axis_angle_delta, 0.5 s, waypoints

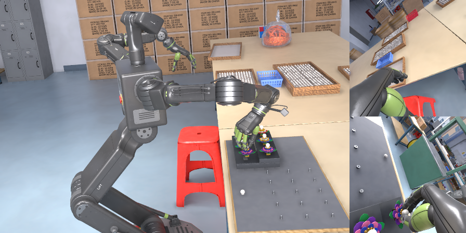R 387 -282 91, -8 18 -98, -91 -41 0, 9, tips 15 35 124, 21 58 126, 4 59 125, -13 53 122, -28 55 110. L 314 456 254, 0 0 -100, -100 0 0, 96, tips 15 12 123, 21 -106 124, 4 -106 125, -13 -107 122, -28 -104 102. Base. Camera -154 -1725 815, 17 92 -35, 97 -21 -9

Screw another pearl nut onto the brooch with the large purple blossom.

right position: -0.8 2.4 0.9; rotation: -0.89 -0.43 0.14 21.9; gripper: 0.0; thumb: 0.0 0.5 -0.2; index: 0.0 -0.3 -0.1; middle: 0.0 -0.2 -0.1; ring: 0.0 0.0 0.0; little: 0.0 0.0 0.0
left position: 0.0 0.1 0.0
base: 0.0 0.0 0.0
